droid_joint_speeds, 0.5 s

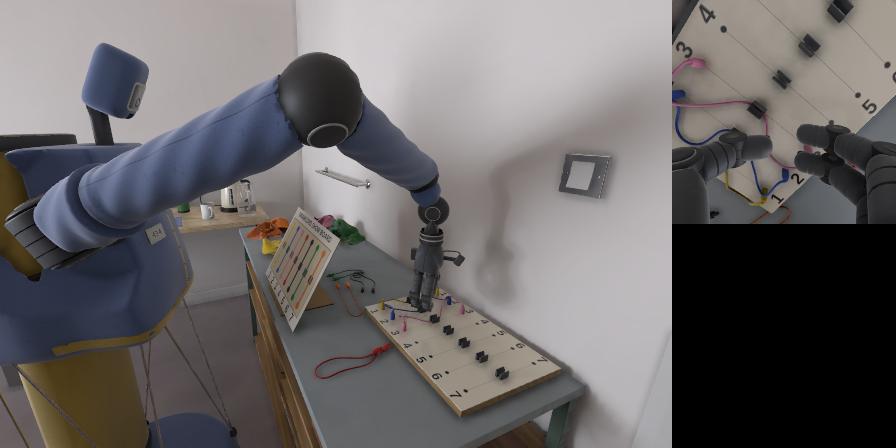R joints 117 23 -127 89 -64 24 -78, 866 -157 99, 0 0 -100, -63 -78 0, 22, tips 0 -23 159, 15 21 160, -15 22 160. Torso joints 562. Base. Camera 519 -889 566, 13 95 -29, 99 -14 -1

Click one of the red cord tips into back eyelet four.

[0.02, 0.27, 0.07, 0.43, -0.04, -0.21, -1.02, 0.86, 0.000, 0.000, 0.000, 0.000, 0.000, 0.000, 0.000, 0.000, 0.000, 0.001, 0.000, 0.000, 0.000]
